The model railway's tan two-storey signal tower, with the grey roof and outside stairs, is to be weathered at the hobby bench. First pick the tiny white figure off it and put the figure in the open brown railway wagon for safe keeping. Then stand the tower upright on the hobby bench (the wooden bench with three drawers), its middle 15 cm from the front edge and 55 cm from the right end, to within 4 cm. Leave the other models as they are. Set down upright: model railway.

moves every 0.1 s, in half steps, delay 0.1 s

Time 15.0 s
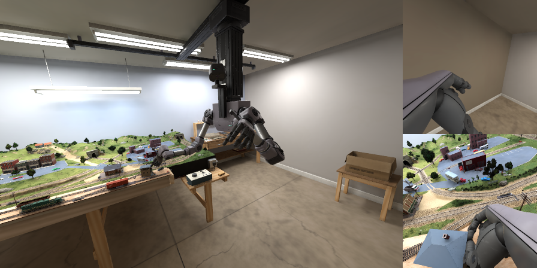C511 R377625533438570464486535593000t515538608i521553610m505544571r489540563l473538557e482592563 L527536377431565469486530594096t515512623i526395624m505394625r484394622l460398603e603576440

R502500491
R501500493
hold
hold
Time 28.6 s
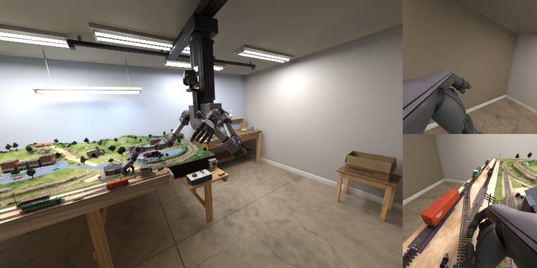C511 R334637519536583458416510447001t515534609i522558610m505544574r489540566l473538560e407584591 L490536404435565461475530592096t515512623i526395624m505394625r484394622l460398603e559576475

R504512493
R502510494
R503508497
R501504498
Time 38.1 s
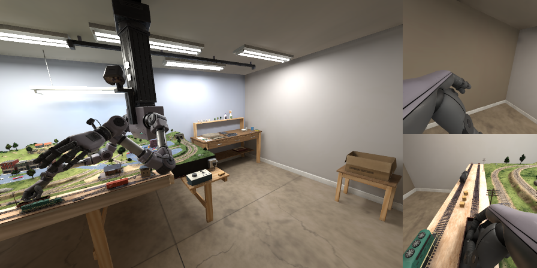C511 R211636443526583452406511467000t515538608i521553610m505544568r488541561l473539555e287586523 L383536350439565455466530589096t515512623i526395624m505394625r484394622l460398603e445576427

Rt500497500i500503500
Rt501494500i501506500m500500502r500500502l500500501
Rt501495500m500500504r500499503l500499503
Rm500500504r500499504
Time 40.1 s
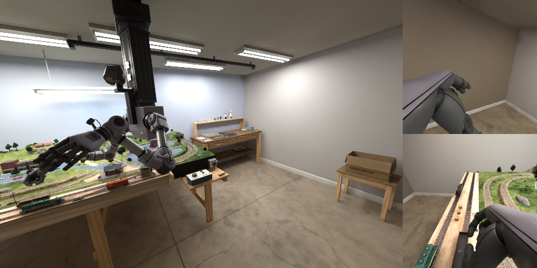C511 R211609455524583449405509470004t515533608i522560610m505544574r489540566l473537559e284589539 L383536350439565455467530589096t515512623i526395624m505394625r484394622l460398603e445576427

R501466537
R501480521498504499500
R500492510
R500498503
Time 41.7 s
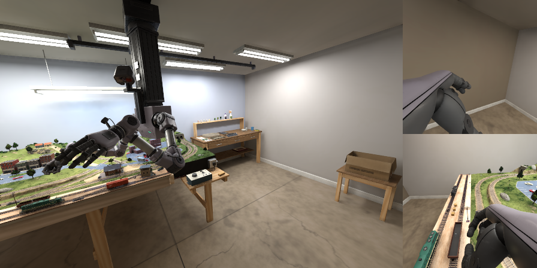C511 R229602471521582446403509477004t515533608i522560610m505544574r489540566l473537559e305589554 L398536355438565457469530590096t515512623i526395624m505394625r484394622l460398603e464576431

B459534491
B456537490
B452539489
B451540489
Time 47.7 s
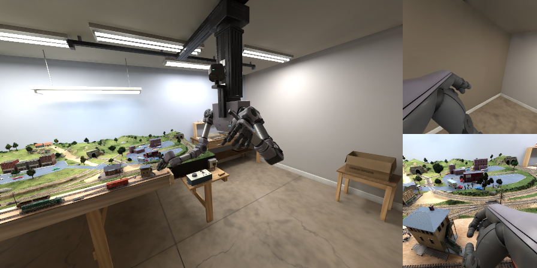C511 R392632529440579483480505598002t515534608i522559609m505544574r489540566l473537560e493594557 L525536378431565469487530594096t515512623i526395624m505394625r484394622l460398603e602576440

R500502500
hold
R499502502
R493510499
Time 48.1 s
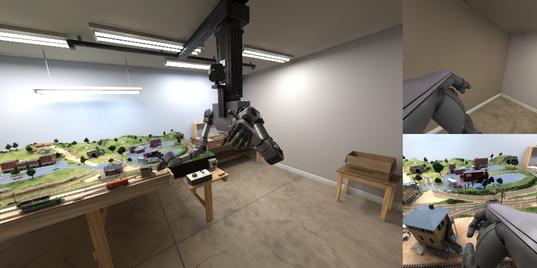C511 R392632529441579483480505598002t515534608i522559609m505544574r489540566l473537560e493594557 L525536378431565470487530594096t515512623i526395624m505394625r484394622l460398603e602576440

R485520496500502500500
R484526494
R485524496500502500500
R488520498
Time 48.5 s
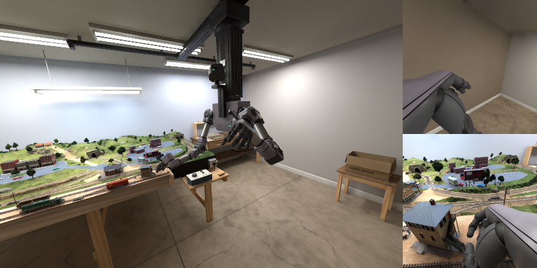C511 R389637529440579484481505598002t515534608i522559609m505544574r489540566l473537560e489592555 L525536378431565469487530594096t515512623i526395624m505394625r484394622l460398603e602576440

R491512498
hold
R500502500
Rt500501500i500498500
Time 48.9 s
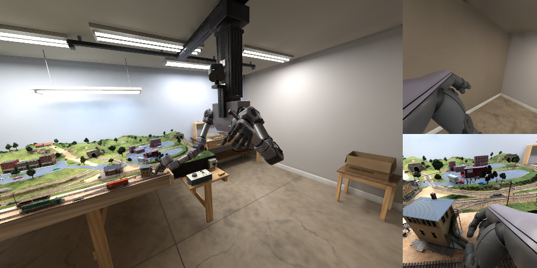C511 R387639528440579484481505598002t515534608i522559609m505544574r489540566l473537560e488592555 L525536378431565470487530594096t515512623i526395624m505394625r484394622l460398603e602576440

Rt500505500i500495500
hold
Ri500495500
Rt500503500i500495500
Rt500503500
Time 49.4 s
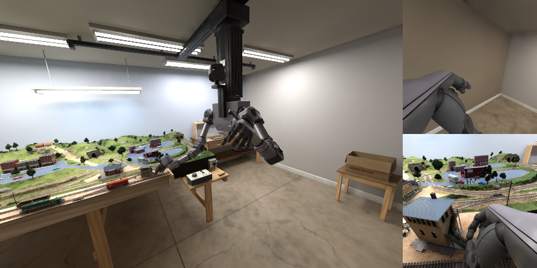C511 R387639528440579484481505598000t515539608i521553610m505544574r489540566l473537560e488592555 L525536378431565470487530594096t515512623i526395624m505394625r484394622l460398603e602576440

Rt500500499i500499499
Rm500500498r500500498l500500499
Rm500500497l500500498
Rt501503499i500498499r500500497
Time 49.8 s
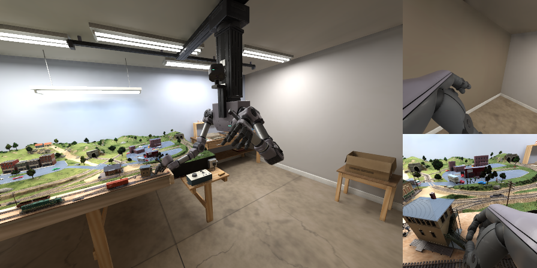C511 R387639528440579484481505598000t515538608i521552609m505544573r489540565l473537559e488592555 L525536378431565470487530594096t515512623i526395624m505394625r484394622l460398603e602576440

Rm500500498l500501498
Rr500501499
Rt500502499
R500498500
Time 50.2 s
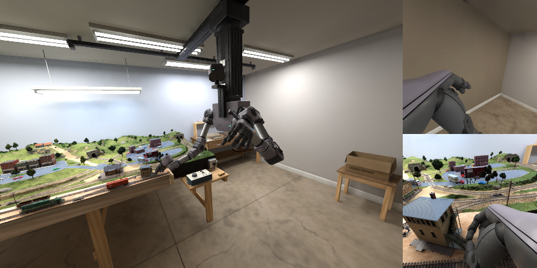C511 R387639528440579484481505598000t515539608i521552610m505544571r489540563l473538557e488592555 L525536378431565470487530594096t515512623i526395624m505394625r484394622l460398603e602576440

R504494501
R509490502
R519492505
R526498506
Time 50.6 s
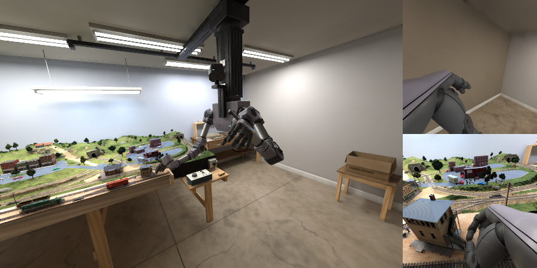C511 R389638529440579484481505598000t515539608i521552610m505544571r489541563l473538557e490593556 L525536378431565470487530594096t515512623i526395624m505394625r484394622l460398603e602576440

R520508504
R510510500
R503510500
R502510501
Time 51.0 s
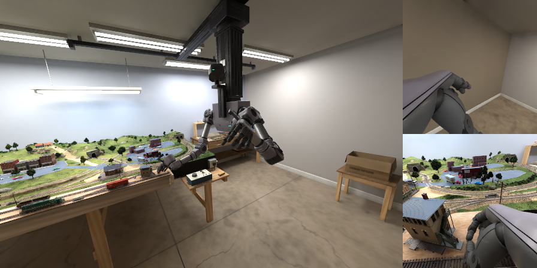C511 R392639529440579484481505598000t515539608i521552610m505544571r489541563l473538557e493594557 L525536378431565470487530594096t515512623i526395624m505394625r484394622l460398603e602576440

R500506500
hold
hold
hold
Rt500501500i500499500
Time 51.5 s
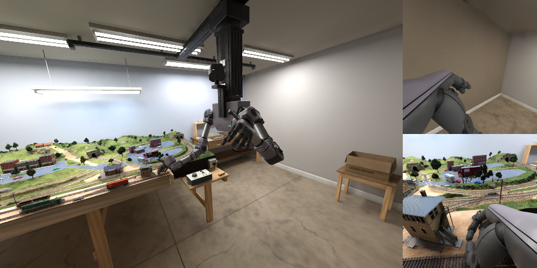C511 R393640529440579484481505598000t515539608i521552610m505544571r489541563l473538557e492594557 L525536378431565470487530594096t515512623i526395624m505394625r484394622l460398603e602576440

Rt500499500i500501500
hold
Rt500498500i500502500
Rt500496500i500505500m500500502r500500501l500500501
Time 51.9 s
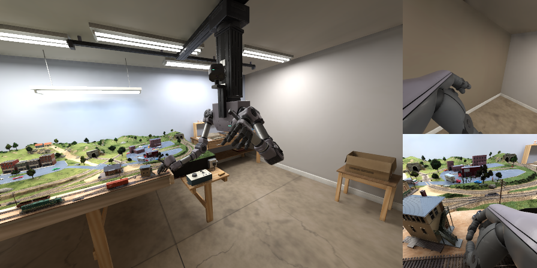C511 R393640529440579484481505598000t515538608i521553610m505544571r489541563l473538557e493594557 L525536378431565470487530594096t515512623i526395624m505394625r484394622l460398603e602576440

Rt500494500i500507500r500499502l500499502
Rt500496500m500500503r500499502
Rr500499502
Rl500500501
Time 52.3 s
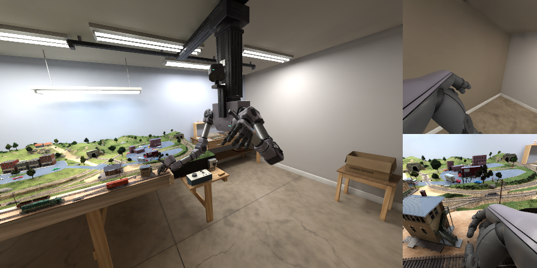C511 R393640529440579484481505598004t515533608i522560610m505544573r489540565l473538558e492594557 L525536378431565470487530594096t515512623i526395624m505394625r484394622l460398603e602576440

R500498500r500500501
R502488501
R504474501
R502454501
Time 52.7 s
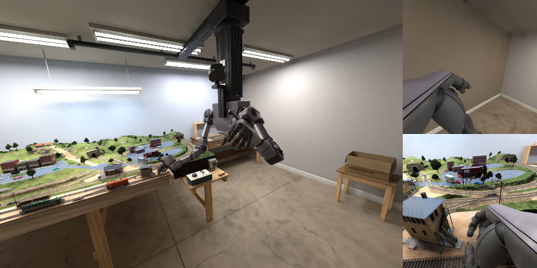C511 R393636530440579484481505598004t515532608i522560610m505544574r489540566l473538559e493595557 L525536378431565470487530594096t515512623i526395624m505394625r484394622l460398603e602576440

R496436502
R486420501
R480412499
R467408499503500497500
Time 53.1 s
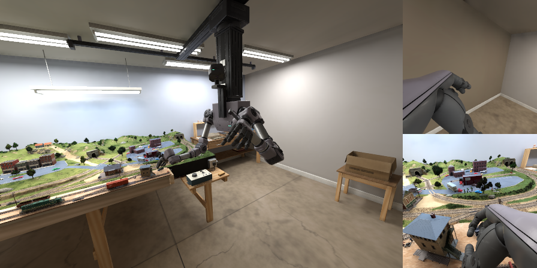C511 R391621530440579484481505598004t515532608i522560610m505544574r489540566l473538559e491594556 L525536378431565470487530594096t515512623i526395624m505394625r484394622l460398603e602576440

R459416500506498492500
R450436498507496488500
R447464498510496485500
R457480498509496486500
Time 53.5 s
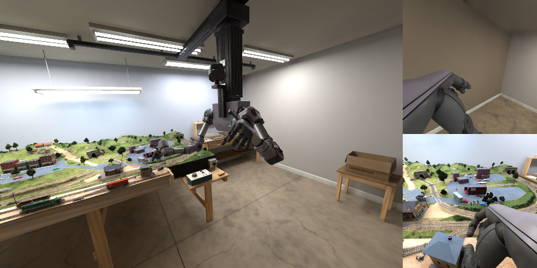C511 R381607530448584487479502598004t515532608i522560610m505544574r489540566l473538559e479585552 L525536378431565469487530594096t515512623i526395624m505394625r484394622l460398603e602576440

R473488498505498491500
hold
hold
hold
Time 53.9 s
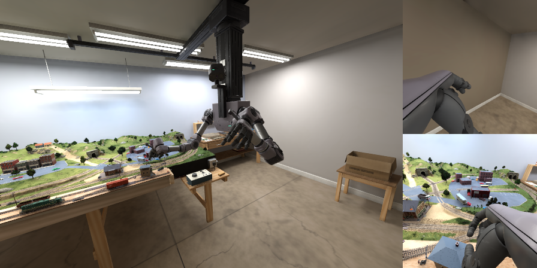C511 R377606530451587489478500598004t515532608i522560610m505544574r489540566l473538559e475582550 L525536378431565470487530594096t515512623i526395624m505394625r484394622l460398603e602576440

hold
hold
Rt500497504i500505506m500500505r500500501
Rt500485513i501518515m500503521r500498513l500498506
Rt500473516i503535515m500525542r500511539l500501527
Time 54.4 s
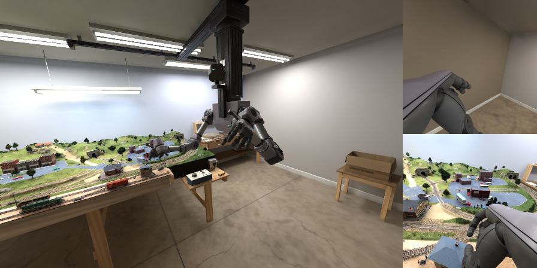C511 R377606530451587489478500598019t515524617i523573622m505544588r489538574l473536563e475582550 L525536378431565470487530594096t515512623i526395624m505394625r484394622l460398603e602576440

Rt501466511i503535508m500548544r497547553l496525546
Rt500470502i502526499m500557528r495564540l489557539
Rm500534510r496548517l488559517
Rt500491498m500519500r498525501
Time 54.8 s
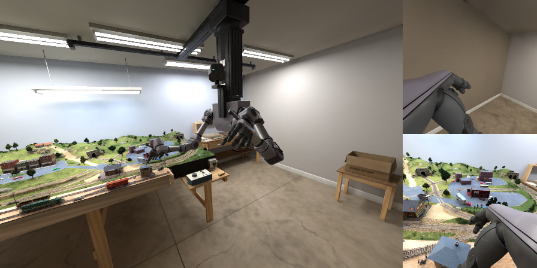C511 R377606530451587489478500598095t515491624i526604625m505599626r485596623l464585609e475582551 L525536378431565470487530594096t515512623i526395624m505394625r484394622l460398603e602576440

Ri500502500m500508499r499511498l496516494
hold
Rm500502500l499504498
Rr500501500
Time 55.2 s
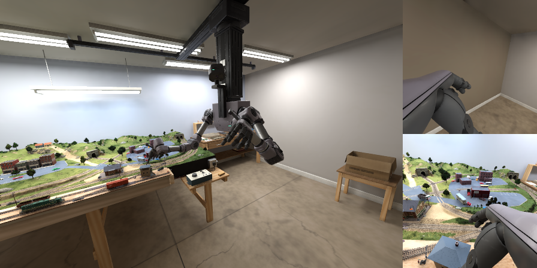C511 R377606530451587489478500598096t515488623i526606624m505606625r484607622l460602603e475582551 L525536378431565470487530594096t515512623i526395624m505394625r484394622l460398603e602576440

hold
Rl500499501
hold
Rl500501500
Rl500501500
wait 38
R493510499t500506501i500496501m500498500r500499500l500499501
R487524497t500510501i499492501m500495500r500495500l501497502
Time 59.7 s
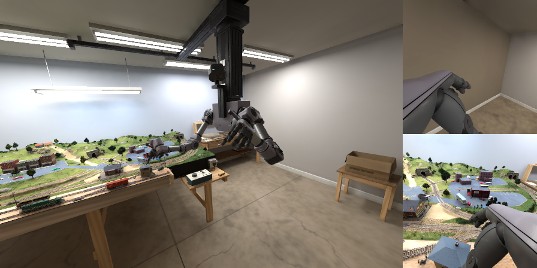C511 R377606529451587489478500598096t515488623i526606624m505606625r484606622l460602603e474582550 L525536378431565470487530594096t515512623i526395624m505394625r484394622l460398603e602576440

R483534496t500509501i499490501m500492500r501492500l501494503
R480540496500498500500t500507500i499494500m500490500r501490500l502492504
R478540498t500505500i500495500m500495500r500495500l502493503
R480542496t500505500i500495500m500495500r500495500l501494503
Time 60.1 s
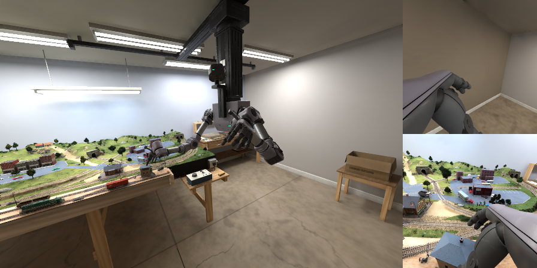C511 R373614529451587489477500597082t515499624i525595625m505597625r485597622l462595607e472579550 L525536378431565469487530594096t515512623i526395624m505394625r484394622l460398603e602576440

R481540495t500507500i500495500m500494500r501494500l501493502
R483536496t500507500i500495500m500490500r501491500l501493502
R484532497i500495500m500495500r500495500l501497501
R485524496i500495500m500495500r500495500l500500499
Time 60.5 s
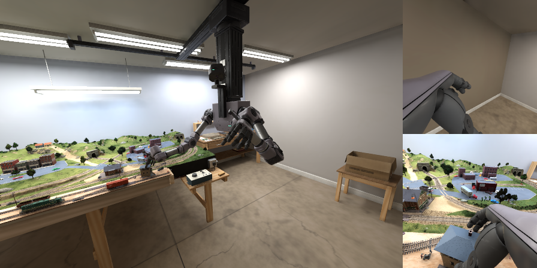C511 R369622528451587489477500597067t515507624i524589625m505588625r485589622l464584611e468575548 L525536378431565469487530594096t515512623i526395624m505394625r484394622l460398603e602576440

R487522497t500505500i500498500m500499500
R490516497t500501500i500499500m500499500r500499500l499503499
R496508499m500499500r500499500l499503499
hold
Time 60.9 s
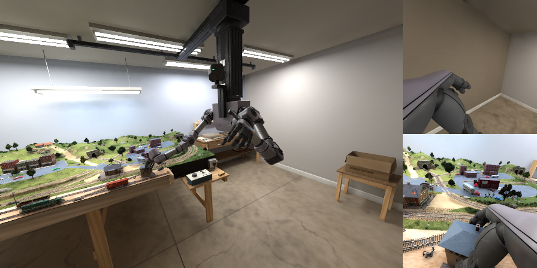C511 R366627527451587488477500597061t515510624i524586625m505586625r486586622l464583611e465571546 L525536378431565469487530594096t515512623i526395624m505394625r484394622l460398603e602576440

Rt500499500
Rt500502500i500498500m500498500r500499500l499504499
Rt500505500i500495500m500495500r500495500l500501498
Rm500495500
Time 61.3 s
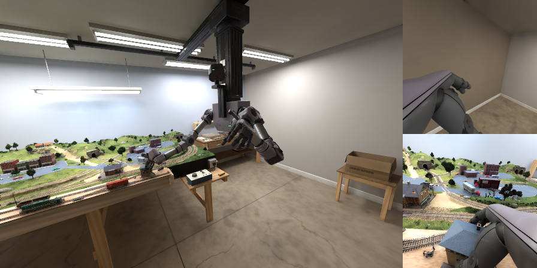C511 R366627527451587488477500597055t515512624i524582625m505582625r486583622l464583610e465571547 L525536378431565470487530594096t515512623i526395624m505394625r484394622l460398603e602576440

Rt500505500i500495500m500495500r500495500l500499499
Rt500504500i500495500m500495500r500495500l501497500
Rt500504500i500495500m500495500r500495500l501495500
Rt500504500i500495500m500495500r500495500
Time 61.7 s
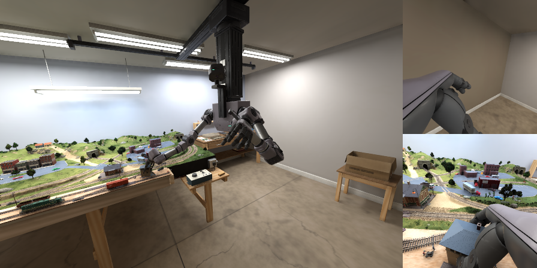C511 R366627527451587488477500597046t515516624i523577625m505577625r486578622l465580610e465571547 L525536378431565470487530594096t515512623i526395624m505394625r484394622l460398603e602576440

Rt500504500i500495500m500495500r500495500l501496500
Rt500501500i500499500m500499500r500495500l501495500
Rt500507499i500498499r500499500l501494500
Rt500512498i500496499m500499499r500499499
Rt500514498i500494499m500497499r500498499
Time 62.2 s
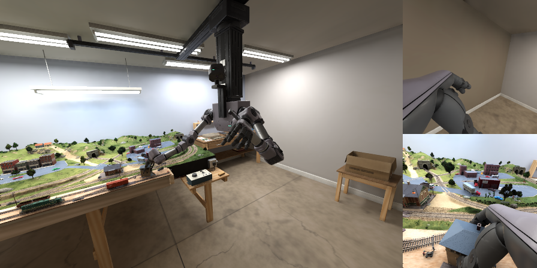C511 R366627527451587488477500597044t515517624i523576625m505576626r487575622l467573609e465571547 L525536378431565470487530594096t515512623i526395624m505394625r484394622l460398603e602576440

Ri499493499m500495499r500498499l500499500
Rl500498500
hold
Rt501513498
Rr500499500l500499500
R500498500
R500484500
R500466500
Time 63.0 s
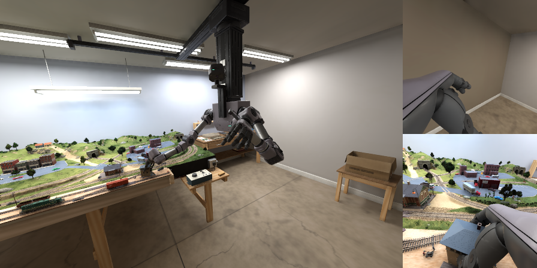C511 R366625527451587488477500597043t515518624i523575625m505575625r487575622l467571609e466572547 L525536378431565470487530594096t515512623i526395624m505394625r484394622l460398603e602576440

R500444500
R500428503
R505422509500496500500
R512426520500492500500
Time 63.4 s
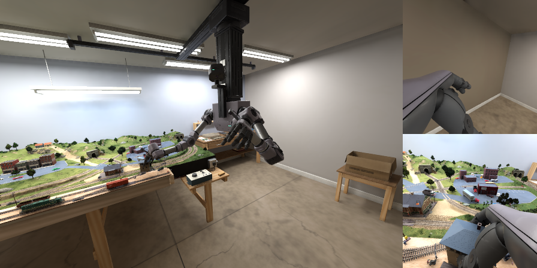C511 R367610528451587487476501597043t515518624i523575625m505575625r487575622l467571609e467575549 L525536378431565470487530594096t515512623i526395624m505394625r484394622l460398603e602576440

R527432540502484501500
R539434560502478501500
R548442571501474498500
R547444572500472500500
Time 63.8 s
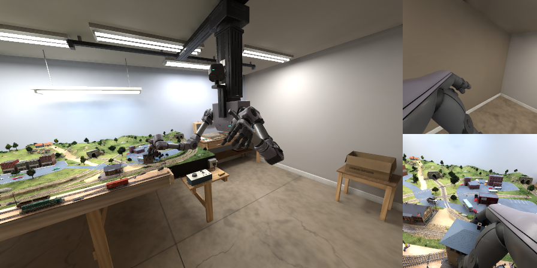C511 R376595541454586479459500591042t515518624i523575625m505575625r487575622l467571609e473586561 L525536378431565470487530595096t515512623i526395624m505394625r484394622l460398603e602576440

R545448568500472500500
R538458557501478498500
R527472540501484498500
R514484524500490500500
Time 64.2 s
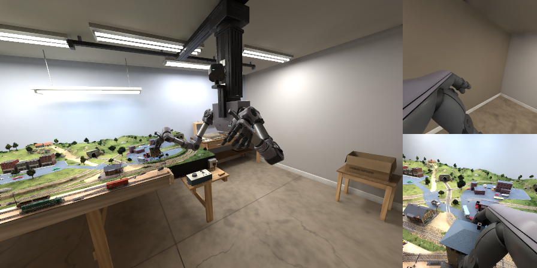C511 R383587551458587473446500584042t515518624i523575625m505575625r487575622l467571609e476592577 L525536378431565470487530595096t515512623i526395624m505394625r484394622l460398603e602576440

R507492511
R502496504
hold
hold
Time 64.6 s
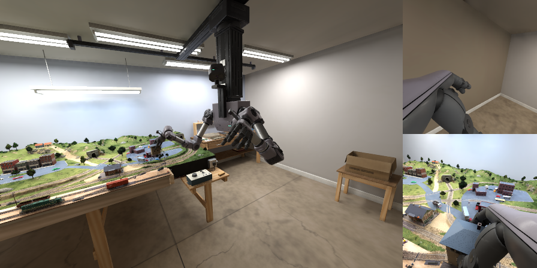C511 R384586553458587472445500583042t515518624i523575625m505575625r487575622l467571609e476592579 L525536378431565470487530594096t515512623i526395624m505394625r484394622l460398603e602576440

hold
B497497497
B491492492
B483487486
B476482481
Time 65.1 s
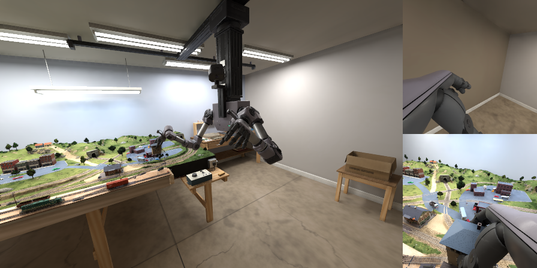C511 R386586564457587473447500585042t515518624i523575625m505575625r487575622l467571609e477592585 L521535385430565472490530595096t515512623i526395624m505394625r484394622l460398603e601576443

B469478476
B464474471
B458469466
B455466464
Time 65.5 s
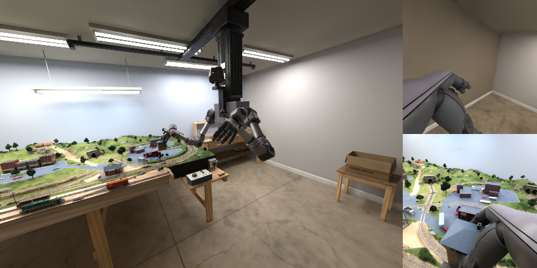C511 R391586595455587477454500589042t515518624i523575625m505575625r487575622l467571609e485592612 L512536406428565477497530595096t515512623i526395624m505394625r484394622l460398603e596576459

B450464461
B448463458
B445461456
B444460456
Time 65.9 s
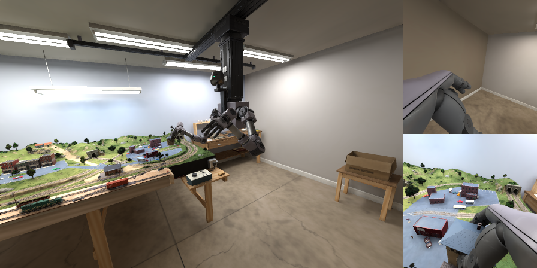C511 R408586650453586483467500595042t515518624i523575625m505575625r487575622l467571609e501592648 L501535446425565488511530595096t515512623i526395624m505394625r484394622l460398603e591576483

B443459455
B445461456
B445461456
B448463459
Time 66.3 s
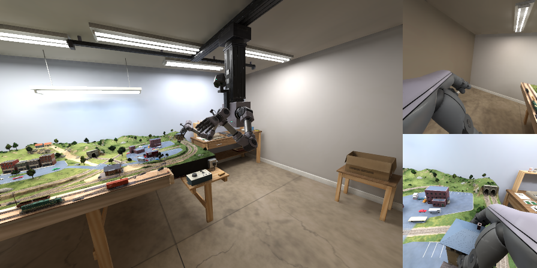C511 R428586694451587489479500598042t515518624i523575625m505575625r487575622l467571609e523592685 L496536480424565497522530593096t515512623i526395624m505394625r484394622l460398603e590576509

B452465461
B456468464
B460471468
B466475473
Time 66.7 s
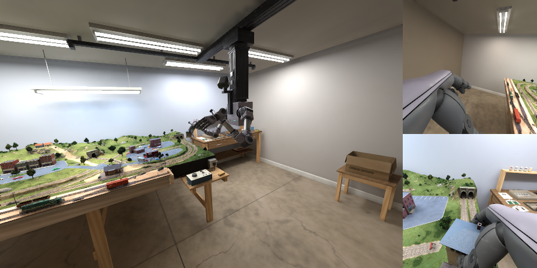C511 R451586732450586495490500599042t515518624i523575625m505575625r487575622l467571609e544592712 L494536512425565505532530590096t515512623i526395624m505394625r484394622l460398603e591576530

Rl499500500 B473480478
B480485483
B486489488
B492493493
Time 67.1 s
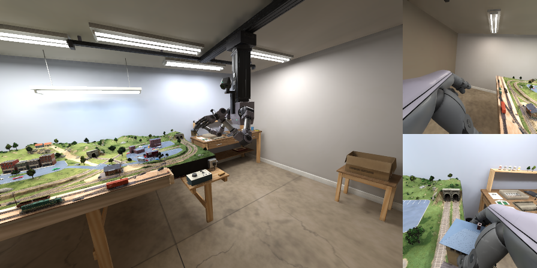C511 R464586749450587498495500600042t515518624i523575625m505575625r487575622l467572609e556592725 L495536527425565509537530588096t515512623i526395624m505394625r484394622l460398603e593576540

B497496497
B497493495
B494485490
B491476483
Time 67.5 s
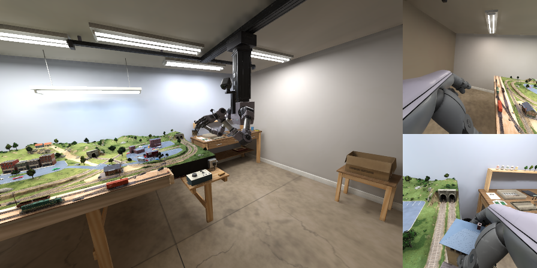C511 R467586756450587499497500600042t515518624i523575625m505575625r487575622l467572609e558592730 L494535533425565511539530587096t515512623i526395624m505394625r484394622l460398603e592576545

B488468478
B484461473
B481455468
B479449464
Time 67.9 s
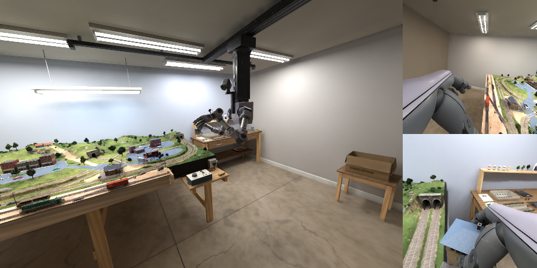C511 R479586785450587503505500600042t515518624i523575625m505575625r487575622l467572609e568592751 L488536560426565517546530584096t515512623i526395624m505394625r484394622l460398603e587576564

Rl499499500 B477445461
Rl499499500 B476442459
Rl499499500 B475440457
Rl499499500 B474438456
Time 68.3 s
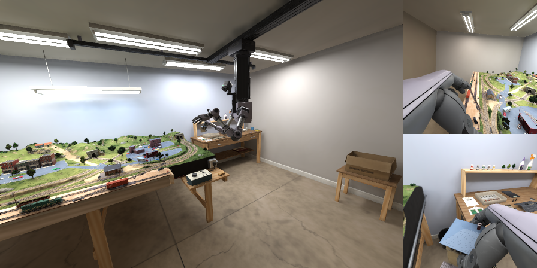C511 R504586828451586509518500598042t515518624i523575625m505575625r487575622l467572609e588592784 L484536605429565526556530577096t515512623i526395624m505394625r484394622l460398603e582576596

Rl499499500 B474437455
Rl499499500 B474436455
Rl499499500 B474436455
Rt500513498l499499500 B475440458
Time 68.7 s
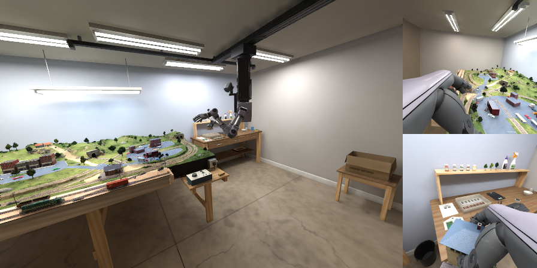C511 R540586877453586516533500594042t515518624i523575625m505575625r487575622l467572609e613592816 L487536659434565537567530568096t515512623i526395624m505394625r484394622l460398603e582576631

Rl499499500 B476444460
Rl499499500 B478448463
Rl499499500 B481452466
Rl499499500 B484459470
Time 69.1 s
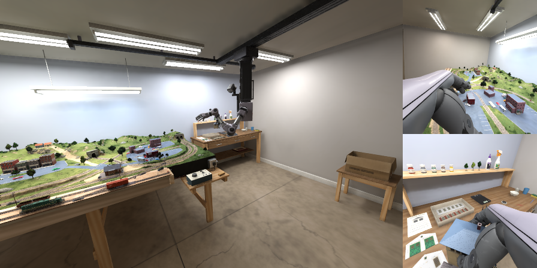C511 R568586904454587521542500591042t515518624i523575625m505575625r487575622l467572609e638592840 L493536693438565543573530561096t515512623i526395624m505394625r484394622l460398603e586576660

Rl499499500 B486465475
Rl499499500 B489472480
Rl499499500 B492479486
Rl499499500 B495488492
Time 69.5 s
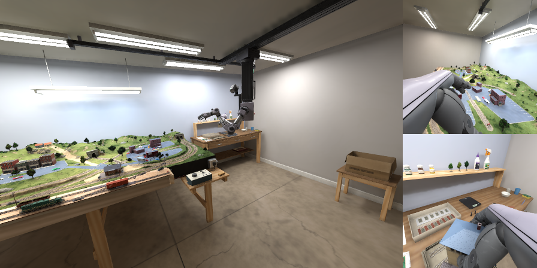C511 R587586920456586524548500588042t515518624i523575625m505575625r487575622l467572609e653592852 L498536714441565547577530556096t515512623i526395624m505394625r484394622l460398603e589576675

Rl499499500 B498495496
Rt501513498l498499500 B501495496
Rl498499500 B503488492
Rl498499500 B504478486
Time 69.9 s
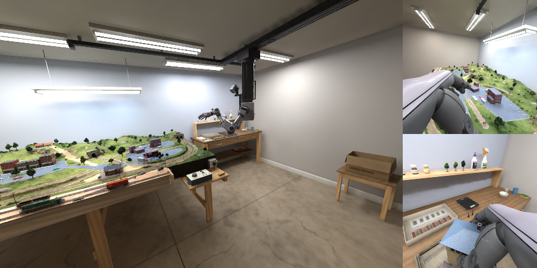C511 R592586926456587525550500587042t515518624i523575625m505575625r487575622l467572609e655592855 L499536722442565548578530554096t515512623i526395624m505394625r484394622l460398603e589576679

Rl498499500 B505470480
Rl498499500 B507463475
Rl498499500 B508455470
Rl498499500 B509448466
